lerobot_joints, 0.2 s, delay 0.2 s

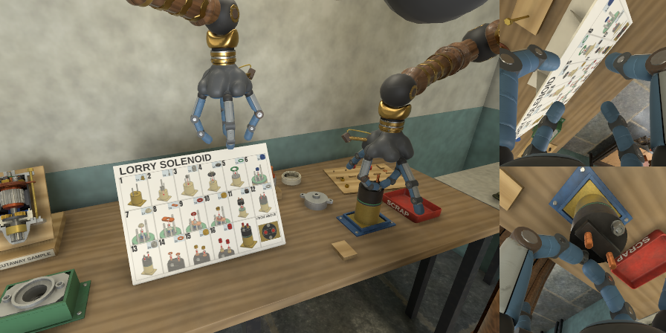R joints 30 77 -117 133 -119 80 19, 379 -29 140, 0 0 -100, 1 -100 0, 7, tips 0 -13 162, 138 0 164, 0 13 162, -138 0 164. L joints 78 98 -99 129 -90 78 -49, 505 384 319, 0 0 -100, -17 -99 0, 83, tips 0 51 179, 52 0 179, 0 -51 178, -52 0 179. Torso joints 457. Base. Camera -191 553 569, 86 -28 -43, -32 -95 -3
{"right_j1.pos": 29.8, "right_j2.pos": 77.0, "right_j3.pos": -117.4, "right_j4.pos": 133.2, "right_j5.pos": -118.8, "right_j6.pos": 80.0, "right_j7.pos": 18.8, "right_grip.pos": 4, "right_thumb_x.pos": 0.0, "right_thumb_y.pos": -13.3, "right_thumb_z.pos": 162.3, "right_index_x.pos": 138.2, "right_index_y.pos": 0.0, "right_index_z.pos": 163.7, "right_middle_x.pos": 0.1, "right_middle_y.pos": 13.4, "right_middle_z.pos": 161.7, "right_ring_x.pos": -137.9, "right_ring_y.pos": -0.1, "right_ring_z.pos": 163.6, "left_j1.pos": 78.3, "left_j2.pos": 97.7, "left_j3.pos": -98.9, "left_j4.pos": 129.4, "left_j5.pos": -89.9, "left_j6.pos": 78.2, "left_j7.pos": -49.1, "left_grip.pos": 43, "left_thumb_x.pos": 0.0, "left_thumb_y.pos": 51.4, "left_thumb_z.pos": 179.2, "left_index_x.pos": 51.7, "left_index_y.pos": 0.2, "left_index_z.pos": 178.8, "left_middle_x.pos": 0.2, "left_middle_y.pos": -51.3, "left_middle_z.pos": 178.4, "left_ring_x.pos": -51.6, "left_ring_y.pos": 0.3, "left_ring_z.pos": 179.0, "t1.pos": 456.8, "forward.pos": 0.0, "left.pos": 0.0, "turn_left.pos": 0.0}

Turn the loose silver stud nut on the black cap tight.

{"right_j1.pos": 34.5, "right_j2.pos": 70.6, "right_j3.pos": -115.6, "right_j4.pos": 134.6, "right_j5.pos": -123.7, "right_j6.pos": 85.0, "right_j7.pos": 44.2, "right_grip.pos": 2, "right_thumb_x.pos": 0.0, "right_thumb_y.pos": -13.2, "right_thumb_z.pos": 162.0, "right_index_x.pos": 138.0, "right_index_y.pos": 0.0, "right_index_z.pos": 163.9, "right_middle_x.pos": 0.2, "right_middle_y.pos": 13.0, "right_middle_z.pos": 161.2, "right_ring_x.pos": -137.5, "right_ring_y.pos": -0.1, "right_ring_z.pos": 164.1, "left_j1.pos": 78.3, "left_j2.pos": 97.6, "left_j3.pos": -98.9, "left_j4.pos": 129.3, "left_j5.pos": -89.9, "left_j6.pos": 78.2, "left_j7.pos": -49.2, "left_grip.pos": 43, "left_thumb_x.pos": 0.0, "left_thumb_y.pos": 51.4, "left_thumb_z.pos": 179.3, "left_index_x.pos": 51.2, "left_index_y.pos": 0.2, "left_index_z.pos": 178.7, "left_middle_x.pos": 0.2, "left_middle_y.pos": -51.1, "left_middle_z.pos": 178.4, "left_ring_x.pos": -51.7, "left_ring_y.pos": 0.3, "left_ring_z.pos": 178.9, "t1.pos": 456.6, "forward.pos": 0.0, "left.pos": -0.1, "turn_left.pos": 0.0}
